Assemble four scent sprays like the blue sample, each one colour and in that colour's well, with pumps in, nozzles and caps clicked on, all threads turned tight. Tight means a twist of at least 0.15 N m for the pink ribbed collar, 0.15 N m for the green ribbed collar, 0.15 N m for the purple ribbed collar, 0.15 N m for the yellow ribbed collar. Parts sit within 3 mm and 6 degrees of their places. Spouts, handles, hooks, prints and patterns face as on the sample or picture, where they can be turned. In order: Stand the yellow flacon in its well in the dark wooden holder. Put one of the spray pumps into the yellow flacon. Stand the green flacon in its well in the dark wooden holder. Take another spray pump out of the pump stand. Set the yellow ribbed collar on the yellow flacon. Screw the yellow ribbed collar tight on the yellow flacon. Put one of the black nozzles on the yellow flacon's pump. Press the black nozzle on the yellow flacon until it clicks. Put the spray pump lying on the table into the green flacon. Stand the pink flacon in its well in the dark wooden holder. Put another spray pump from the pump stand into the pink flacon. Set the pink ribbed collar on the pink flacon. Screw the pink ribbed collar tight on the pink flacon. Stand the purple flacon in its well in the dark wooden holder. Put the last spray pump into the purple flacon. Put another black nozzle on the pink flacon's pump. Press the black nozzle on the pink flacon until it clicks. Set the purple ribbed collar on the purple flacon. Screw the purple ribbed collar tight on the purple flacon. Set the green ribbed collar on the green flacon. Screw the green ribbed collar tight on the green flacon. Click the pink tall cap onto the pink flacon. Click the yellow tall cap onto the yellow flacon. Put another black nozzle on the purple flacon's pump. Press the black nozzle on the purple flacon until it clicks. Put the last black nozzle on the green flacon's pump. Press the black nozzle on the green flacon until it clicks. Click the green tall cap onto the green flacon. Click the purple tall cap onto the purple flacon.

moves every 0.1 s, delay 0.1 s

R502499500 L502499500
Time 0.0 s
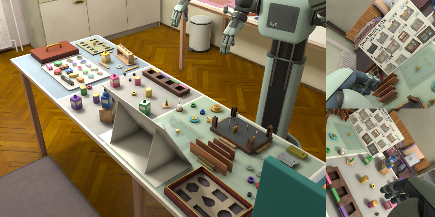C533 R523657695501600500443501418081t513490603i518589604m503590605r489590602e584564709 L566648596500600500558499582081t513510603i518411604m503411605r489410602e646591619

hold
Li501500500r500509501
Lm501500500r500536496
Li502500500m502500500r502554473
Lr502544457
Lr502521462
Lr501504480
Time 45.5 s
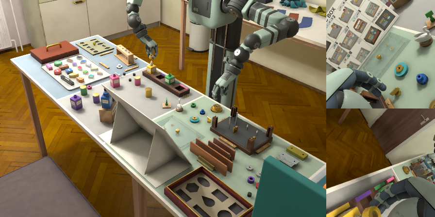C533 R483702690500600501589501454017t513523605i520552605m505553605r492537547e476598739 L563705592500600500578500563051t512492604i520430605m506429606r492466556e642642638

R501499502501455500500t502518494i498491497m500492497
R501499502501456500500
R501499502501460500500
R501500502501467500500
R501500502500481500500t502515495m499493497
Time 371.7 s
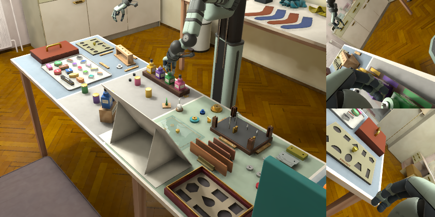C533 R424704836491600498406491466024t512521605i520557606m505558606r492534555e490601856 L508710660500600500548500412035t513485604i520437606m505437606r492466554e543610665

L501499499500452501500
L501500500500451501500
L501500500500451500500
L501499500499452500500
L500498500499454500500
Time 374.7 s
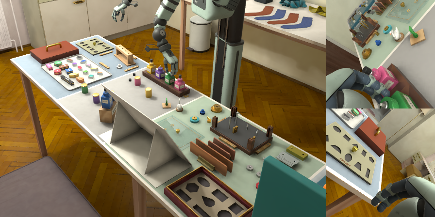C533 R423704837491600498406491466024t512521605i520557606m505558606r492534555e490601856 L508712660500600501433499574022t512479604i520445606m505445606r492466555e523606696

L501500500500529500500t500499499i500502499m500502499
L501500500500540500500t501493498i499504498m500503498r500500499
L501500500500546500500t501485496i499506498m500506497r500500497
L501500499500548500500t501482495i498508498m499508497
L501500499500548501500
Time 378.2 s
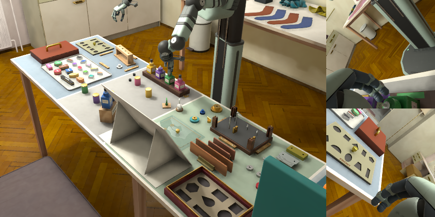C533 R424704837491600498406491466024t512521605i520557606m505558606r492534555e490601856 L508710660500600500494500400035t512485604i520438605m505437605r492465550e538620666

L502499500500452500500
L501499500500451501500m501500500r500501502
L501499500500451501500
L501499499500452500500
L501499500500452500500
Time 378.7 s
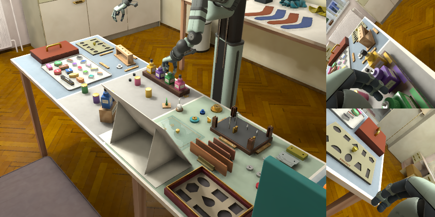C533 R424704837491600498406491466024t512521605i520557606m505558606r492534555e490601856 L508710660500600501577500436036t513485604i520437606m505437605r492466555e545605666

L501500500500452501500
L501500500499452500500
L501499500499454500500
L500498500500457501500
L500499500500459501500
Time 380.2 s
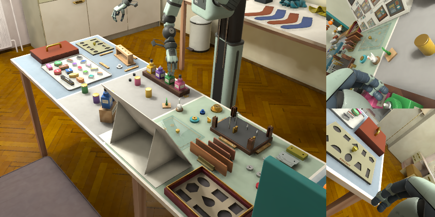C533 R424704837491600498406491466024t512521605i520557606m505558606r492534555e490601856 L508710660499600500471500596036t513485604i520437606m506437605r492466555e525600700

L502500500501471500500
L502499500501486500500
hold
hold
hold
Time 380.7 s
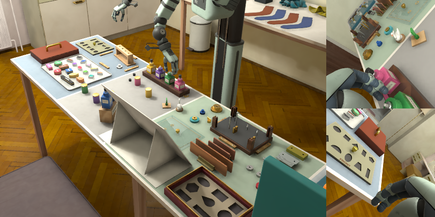C533 R424704837491600498406491466024t512521605i520557606m505558606r492534555e490600856 L508710660499600500433499574036t513485604i520437606m506437605r492466555e523604697

L501504499t500497500i500504500m500503500
L501507499t500495500i500506500m500505500
L501505499499500500500i500506500m500505500
Lt500496500i500506500m500505500
L501499500500500500500t500497500i500506500m500505500
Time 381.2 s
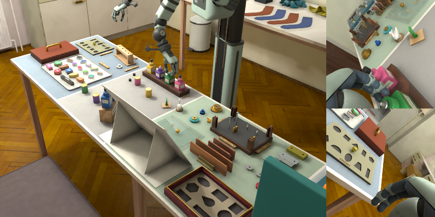C533 R423704837491600498406491466024t512521605i520557606m505558606r492534555e490601856 L508712660500600500433500574027t513481604i520442606m506441605r492466555e523606697

L502499500500503500500t500497500i500506500m500505500
L502500499500516500500t500496500i500506500m500505500
L501500499500531500500t500501500i499501499m500505500
L501499500500543500500t500497499i499504499m500501499
L501500500500550500500t500490498i499506498m499503498r500500499
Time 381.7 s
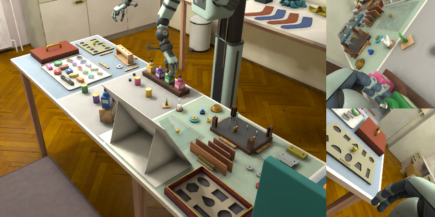C533 R423704837491600498406491466024t512521605i520557606m505558606r492534555e490601856 L508712659500600500453500588019t513479605i521448606m506447606r492466555e523603699

L501500500500552500500t500482495i499509497m499505497r500500497
L501500500500552500500t500482495m500507497
L501500499500547500500t501483495i498510497m500508497e512492481
L501500499500542500500r500500498e513494478
L501500500500540500500r500500498
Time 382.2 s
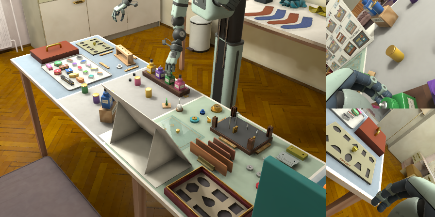C533 R424704837491600498406491466024t512521605i520557606m505558606r492534555e490601856 L508712660500600500544500590017t513477604i521449605m505448605r492466552e528597695

L502500500500539500500r500500498
L502500499500538500500
L501501498500541500500r500500498
L501501499501545500500
L501501499501549500500
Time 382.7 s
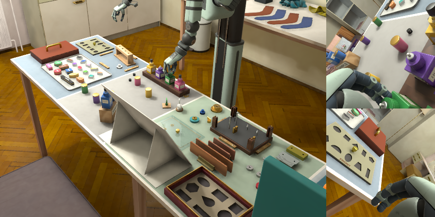C533 R424704837491600498406491466024t512521605i520557606m505558606r492534555e490601856 L508712660500600500593500536017t513477604i521449606m505448605r492466550e540596677

L501501500500552500500r500499499
L502500500500554500500
L502500499500554500500
L501501499500552500500m500507497r500499499
L502501499500545499500
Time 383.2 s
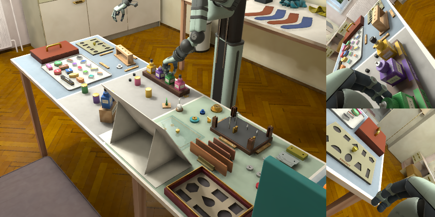C533 R424704837491600498406491466024t512521605i520557606m505558606r492534555e490601856 L507712660499600501582501443017t513477604i521449606m505448605r492465548e543606667

L502500500500533499500t500490497i499506498m500504498
L501500500500516500500t500498500i500501500m500501500r500501501
L501499500t500501500i500499500m500499500
L501498499500500500500
L501498499t500501500i500499500m500499500
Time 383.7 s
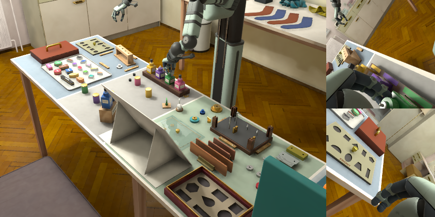C533 R424704837491600498406491466024t512521605i520557606m505558606r492534555e490601856 L508712660500600501545501411019t513479605i521448606m505447605r492466548e541613666

L501496500i500499500m500499500
L501495500500495500500t500504500i500496500m500496500
L501497501500484500500t500507500i499490500m500492500r500500503
L502499501500472500500t500506500i499491499m500492500r500501505
L501499500500464500500t500503500
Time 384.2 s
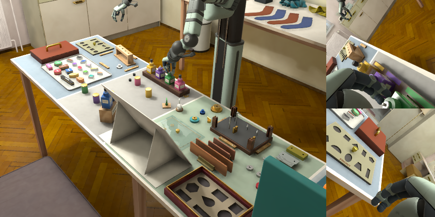C533 R423704836491600498406491466024t512521605i520557606m505558606r492534555e490601856 L508710660500600501555501416028t513483605i521443606m505442605r492466549e541610666

L501499500500459500500t500499500r500500504
L502500500500458500500t500499500
L501500500500458500500
L500499500499458500500r500500501e496486513
L501499500499460501500
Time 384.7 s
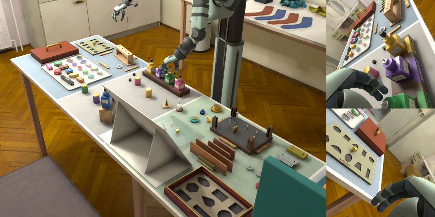C533 R424704837491600498406491466024t512521605i520557606m505558606r492534555e490601856 L508711660500600501597500477035t513485605i520437605m505437605r492466555e545600669

L501499500500465501500
L500499500500474501500
L500499499500487500500
L501499499
hold
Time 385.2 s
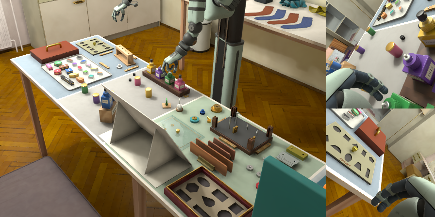C533 R423704837491600498406491466024t512521605i520557606m505558606r492534555e490601856 L508710660500600501595500532035t513485605i520437605m505437605r492466555e541595676

hold
L501503500t500497500i500502500m500503500
L500506501499500500500t500495500i500505500m500505500
L500505501t500495500m500505500
Lt500495500i500504500m500505500
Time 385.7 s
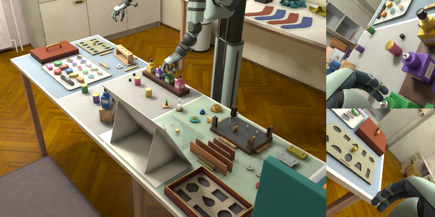C533 R424704837491600498406491466024t512521605i520557606m505558606r492534555e490601856 L508712660500600500595500532031t513483605i520439605m505439605r492466555e540596676

L501500499t500496500i500504500m500505500
Lt500496500i500504500m500505500
Lt500495500i500504500m500505500
Lt499500500i500504500m500500499
Li500504500m500500499
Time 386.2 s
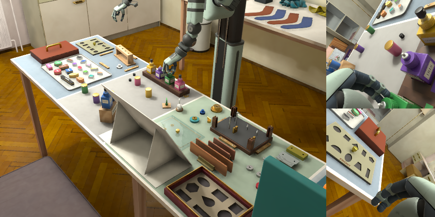C533 R424704837491600498406491466024t512521605i520557606m505558606r492534555e490601856 L507712660500600500595500532020t513478605i520445605m505445606r492466555e540597676

Li500505500
Lt500491498i499502499m500504499
Lt502482495i499505498m500507498r500500498
L502500500500502500500
L502500500500512500500t502482495i499507498m499509497r500500497
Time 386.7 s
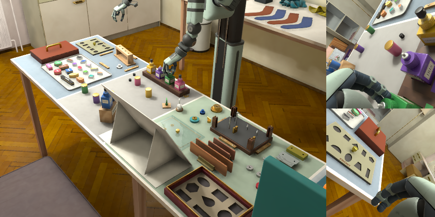C533 R424704837491600498406491466024t512521605i520557606m505558606r492534555e490601856 L507712660500600500595500532017t513477605i520448605m506446605r492466555e540597676

L501500499500520500500t501480494i498508497m499511496
L501500499500515500500r500500498
Lt500480493i498509497r500500498
L501500500t500477491i499510496m500512495r500500498
Lt500475490i499512496m500513494r500500498
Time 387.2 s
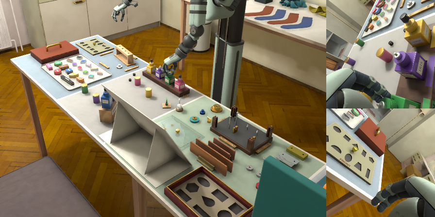C533 R424704836491600498406491466024t512521605i520557606m505558606r492534555e490601856 L507712660500600500599500511016t514475605i519448605m505446605r492466551e542598673

L501500500500503500500t500478491i499510496r500500498
L501500499501519500500t499482494i498508498m499511496r500500498
L501500499501533500500r500499498
L502500499500525500500t499480493i498508497m499511495
Lt499477491i499510496m500512494
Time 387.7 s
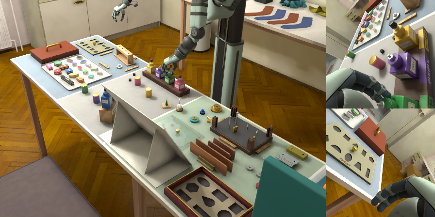C533 R424704837491600498406491466024t512521605i520557606m505558606r492534555e490601856 L507712660500600500599500485016t514475604i520448605m504446605r492466548e543601670

L501500500500501500500t499475490i499512496m500513494r499499499
L501500500t499474489i498512496m500514494
L501500499500503501500t498481493i498507497m501511495r500499499
L501501499500515500500t499482494i499506498
L501501499500526500500r500499500
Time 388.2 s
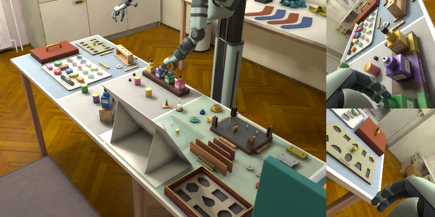C533 R424704837491600498406491466024t512521605i520557606m505558606r492534555e490601856 L507712660500600500597500475015t513475604i519449605m504446605r491464547e544602669

L501500499500520500500t500479492i499508497
Lt500476490i498510496m499513494
Lt500474489i498511496m499515493
hold
L501500500500503500500t500478492i498508497m499514494
